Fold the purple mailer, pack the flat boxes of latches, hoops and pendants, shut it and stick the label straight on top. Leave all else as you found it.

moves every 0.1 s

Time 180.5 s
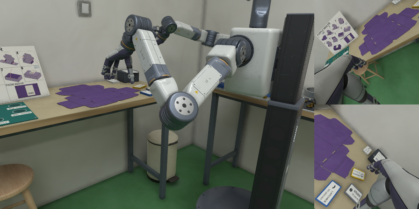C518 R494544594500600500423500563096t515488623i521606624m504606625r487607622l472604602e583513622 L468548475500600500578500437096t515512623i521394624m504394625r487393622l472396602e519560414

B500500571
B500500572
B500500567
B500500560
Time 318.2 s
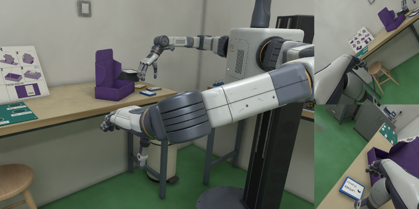C518 R491567579500600500429500430078t515500624i521593625m504593625r488594622l472595607e577520640 L487565371471589535558545432096t515512623i521396625m504393626r487393622l473399604e586517363

R511500518500504500500 B500500521
R511500517500504500500 B500500520
R511500517500504500500 B500500520
R511500516500504500500e519504502 Le500500499 B500500519
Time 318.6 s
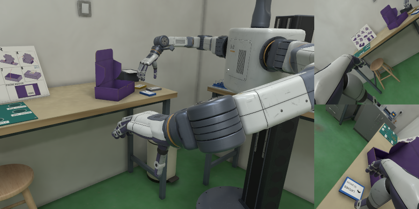C518 R491567579500600500429500430078t515500624i521593625m504593625r488594622l472595607e577520639 L497565362469589532563545436096t515512623i521396625m504393626r487393622l473399604e595517362

R510500516500504500500 B500500519
R510500515500504500500 B500500518
R510501515500503499500 B500500517
R509500515500503499500 B500500516
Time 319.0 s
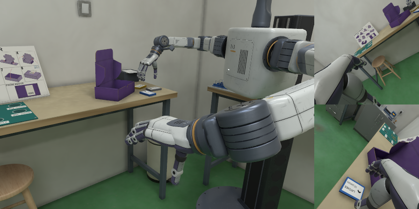C518 R491568579500600500429500430078t515500624i521593625m504593625r488594622l472595607e578521638 L504565356467589531566545440096t515512623i521396625m504393626r487393622l473399604e603517361

R508500514500503500500 B500500515
R508500513500503500500 B500500515
R508500512500503500500 B500500515
R508500511500503500500 B500500514
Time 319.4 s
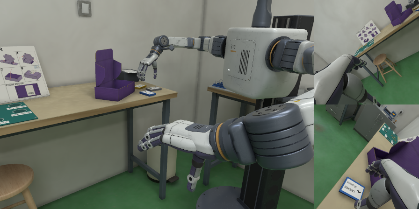C518 R491567579500600500429500430078t515500624i521593625m504593625r488594622l472595607e578521636 L511565351466589529569545443096t515512623i521396625m504393626r487393622l473399604e609517360

R507500511500502500500 B500500512
R506500510501502500500 B500500511
R506500510500503500500 B500500511
R506500509500502500500 B500500511
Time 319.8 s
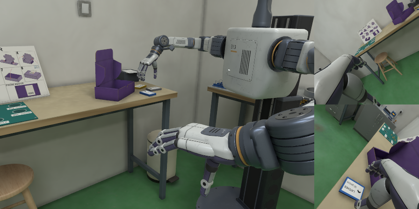C518 R491567579500600500429500430078t515500624i521593625m504593625r488594622l472595607e579522635 L517565347465589528571545445096t515512623i521396625m504393626r487393622l473399604e615517360

R505500508500502500500 B500500510
R504500507 B500500508
R504500507500501500500 B500500507
R504500506500501500500 B500500507
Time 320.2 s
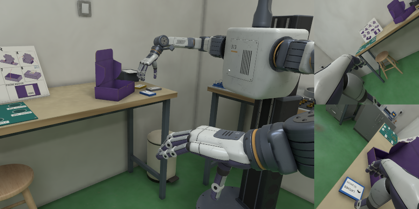C518 R491567579500600500429500430078t515500624i521593625m504593625r488594622l472595607e580522634 L520565345464589527572545447096t515512623i521396625m504393626r487393622l473399604e618517360

R503500504500501500500 B500500506
R502500504500501500500 B500500505
R502500504500501500500 B500500504
R502500503
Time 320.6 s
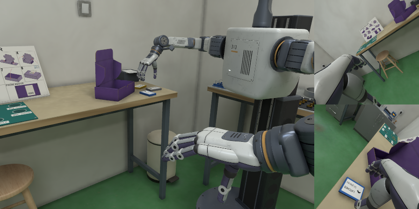C518 R491567579500600500429500430078t515500624i521593625m504593625r488594622l472595607e580522633 L523565344464589527573545448096t515512623i521396625m504393626r487393622l473399604e621517360

B500500502
R500500501
Re500503500
R500500500
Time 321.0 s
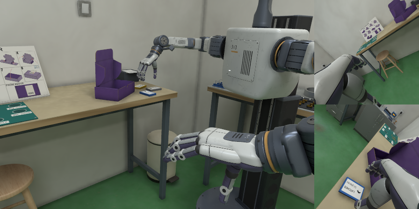C518 R491567579500600500429500429078t515500624i521593625m504593625r488594622l472595607e580522633 L523565343464589527573545448096t515512623i521396625m504393626r487393622l473399604e621517360

hold
hold
hold
R500522499
R500542498
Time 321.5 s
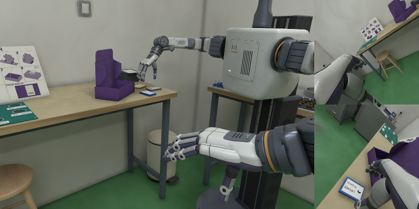C518 R491571579500600500429500429078t515500624i521593625m504593625r488594622l472595607e580522633 L523565343464589527573545448096t515512623i521396625m504393626r487393622l473399604e621517360

R500542498
R500531499
R501524500e496503499
R501519500
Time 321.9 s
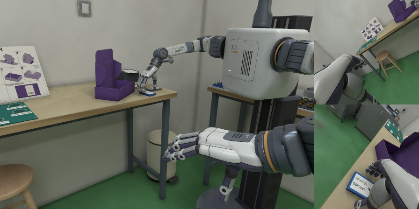C518 R491586578500600500429500429078t515500624i521593625m504593625r488594622l472595607e578522633 L523565343464589526573545448096t515512623i521396625m504393626r487393622l473399604e621517360

R500510500
R500504500500499500500
hold
Rt500506500i500495500m500495500r500496500l500496502
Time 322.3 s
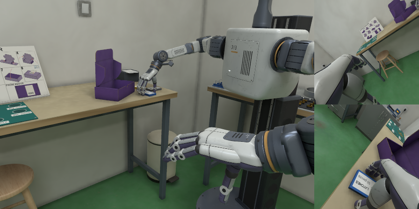C518 R491589578500600500430500429078t515500624i521593625m504593625r488594622l472595607e577522633 L523565343464589526573545448096t515512623i521396625m504393626r487393622l473399604e621517360

hold
Rt500506500i500496500m500495500r500495500l500496501
Rt500505500i500495500m500495500r500495500l500493501
Rt500505500m500495500r500495500
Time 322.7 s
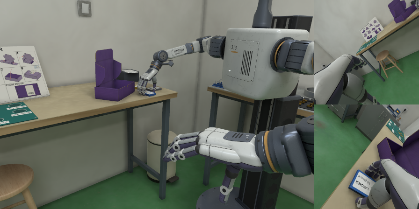C518 R491589578500600500430500429065t515507624i521587625m504587625r488588622l472588609e577522633 L523565343464589526573545448096t515512623i521396625m504393626r487393622l473399604e621517360

Rt500505500i500495500m500495500r500495500l500495500
Rt500505500i500495500m500495500r500495500l500496500
Rt500504500i500495500m500495500r500495500l500496500
Rt500504500i500495500m500495500r499495500l500496500
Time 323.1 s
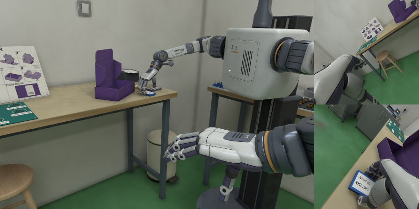C518 R491589578500600500430500429053t515513624i521581625m504581625r488582622l472581609e577522633 L523565343464589526573545448096t515512623i521396625m504393626r487393622l473399604e621517360

Rt500499500i500495500m499500500r499495500l500496500
Rt500506500i500498500m500499500r500495500
Rt500514499i500496500m500498500
Rt501520497i500493499m500496499r500498500
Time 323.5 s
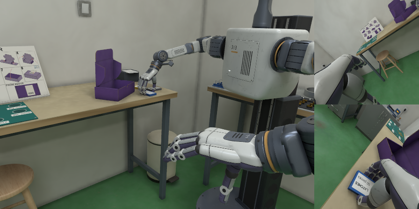C518 R491589578500600500430500429052t515512624i521579626m504580625r487578622l473577609e577522633 L523565343464589526573545448096t515512623i521396625m504393626r487393622l473399604e621517360

hold
Rt500519497i500490499m500494499r500497499l500498500
hold
Rt499517498
R500496500
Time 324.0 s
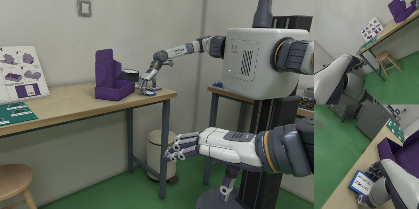C518 R491589578500600500430500429050t516514624i521580626m504579625r487579622l473576609e577522633 L523565343464589527573545448096t515512623i521396625m504393626r487393622l473399604e621517360

R500478500
R499459499500501500500
R494454498500505500500
R488459496500510500500e493502500
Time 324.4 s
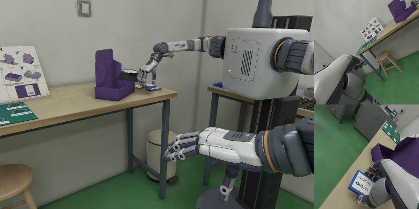C518 R490575578500600500427500431050t516514625i521579626m504579625r487579622l473576609e579521633 L523565343464589527573545448096t515512623i521396625m504393626r487393622l473399604e621517360

R482473494500514500500
R478486494500517500500t499519497r501498500
R477495493500518500500
R478498493500518500500
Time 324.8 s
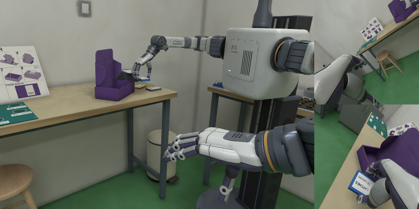C518 R481567575500600500413500450050t515514625i521579626m504579625r488579622l473576609e571521633 L523565343464589526573545448096t515512623i521396625m504393626r487393622l473399604e621517360

R478499493500518500500
R478499493500518501500
R478500493500518501500
R478501493500518500500
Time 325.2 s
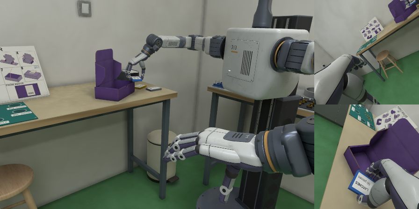C518 R472567572500600500403500475050t515514625i521579626m504579625r488579622l473576609e560520631 L523565343464589526573545448096t515512623i521396625m504393626r487393622l473399604e621517360

R477500493500518500500
R478500493501518500500
R478500493501518500500
R478500493500518500500
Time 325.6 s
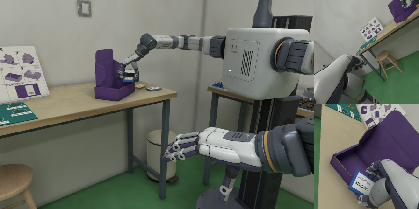C518 R462567569500600500400500502050t515514625i521579626m504579625r488579622l473576609e547520627 L523565343464589526573545448096t515512623i521396625m504393626r487393622l473399604e621517360

R476503493500518500500
R475507493500517500500
R475516495500513501500
R477524497501508501500
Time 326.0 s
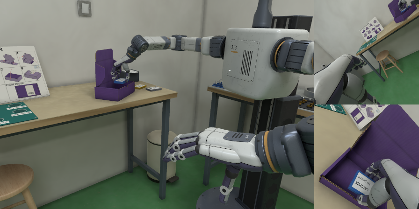C518 R451570566500600499404500527050t515514625i521579626m504579625r488579622l473576609e534521620 L523565343464589526573545448096t515512623i521396625m504393626r487393622l473399604e621517360

R482528499
R487528500500501500500
R493524500
R497519500
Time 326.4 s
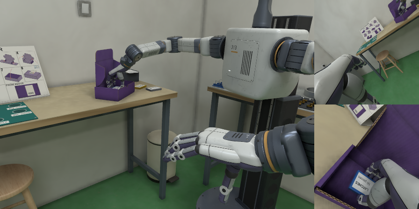C518 R446582565500600500404500530050t515514625i521579626m504579625r488579622l473576609e528523616 L523565343464589526573545448096t515512623i521396625m504393626r487393622l473399604e621517360

R499516500
R500516500t500514498i500493499m500496499r500498500e497498499
R500510500t500505500i500498500m500499500r500499500e499498499
R500502500t500499500i500501500m500501500r500501500l500501500
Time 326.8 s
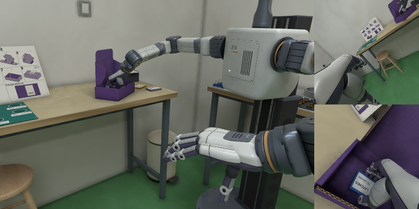C518 R445588565500600500404500530051t515513625i521579626m504580625r488579622l473576609e528523616 L523565343464589526573545448096t515512623i521396625m504393626r487393622l473399604e621517360

Rt500497500i500503500m500503500r500503500l500504500
Rt500495500i500505500m500505500r500505500l500506500
Rt500491500i500509500m500510500r500508500l500511500
Rt500494500i500510500m500510500
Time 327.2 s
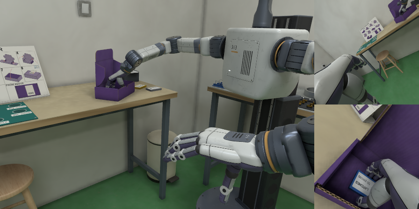C518 R445588565500600500404500530059t515509625i521583626m504583625r488584622l473581609e528523616 L523565343464589526573545448096t515512623i521396625m504393626r487393622l473399604e621517360

Ri500506500m500508500
Ri500500499l500501500
Ri500497500l500502500
Rt500501500i500498500m500501500l500502499
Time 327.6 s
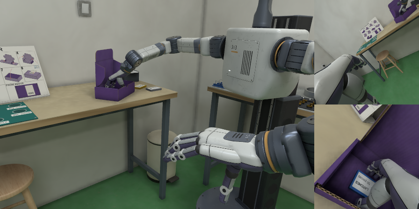C518 R445588565500600500404500530071t515505625i521589625m504592625r488589622l472589609e528523616 L523565343464589527573545448096t515512623i521396625m504393626r487393622l473399604e621517360

Rm501500500
Rm501499500
Rt500496500i500504500m500503500r500504500l499506498
hold
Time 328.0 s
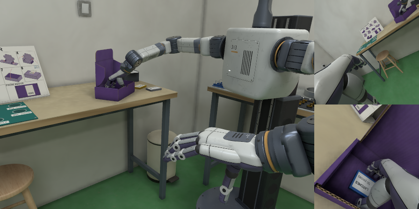C518 R445588565500600500404500530074t515503625i521591626m504593625r488591622l473590609e528523616 L523565343464589526573545448096t515512623i521396625m504393626r487393622l473399604e621517360

Rl499506498
hold
hold
hold
R500482500m500500499
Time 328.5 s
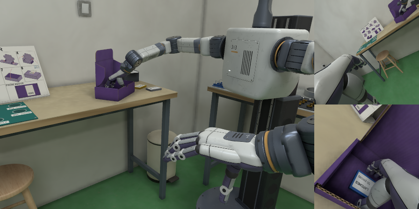C518 R445588565500600500404500530077t515501625i521592626m504594625r488592622l472594607e528523616 L523565343464589526573545448096t515512623i521396625m504393626r487393622l473399604e621517360

R501465500
R505458499m500498500
R513460499
R529470500
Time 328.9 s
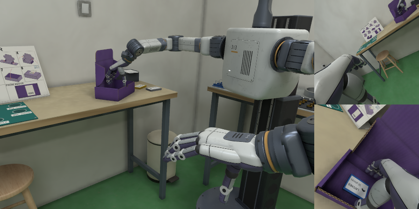C518 R448572565500600500404500530077t515501625i521592626m504593625r488592622l472594607e530521618 L523565343464589527573545448096t515512623i521396625m504393626r487393622l473399604e621517360

R542481504
R546488516500502500500
R544492529
R540496537500503499500e553500521
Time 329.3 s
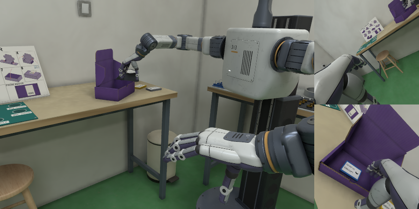C518 R466566572499600500405499531076t515501625i521592626m504593625r488592622l472594607e546519627 L523565343464589527573545448096t515512623i521396625m504393626r487393622l473399604e621517360

R534497540500503499500r500501500e552502517
R525499545500504499500e550502513
R515501549500505499500e543501508
R504504552500505500500e533501505
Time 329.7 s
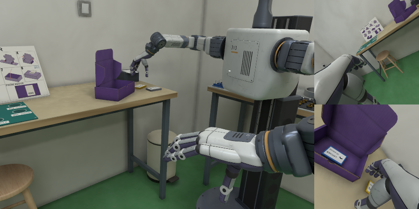C518 R477565592500600500407500537076t515501625i521592626m504593625r488593622l472594607e568520632 L523565343463589527573545448096t515512623i521396625m504393626r487393622l473399604e621517360

R495505553500505500500t500499500i500501500m500501500r500501500l500501500e522501502
R492505554500505500500e515500501
R493505548500505500500e510501499
R496503530
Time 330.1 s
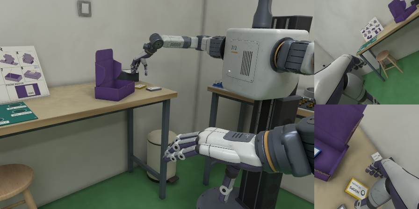C518 R475567612500600500410500543078t515500625i521593626m504593625r487594622l473594608e575521633 L523565343464589527573545448096t515512623i521396625m504393626r487393622l473399604e621517360

R498501511
hold
hold
hold
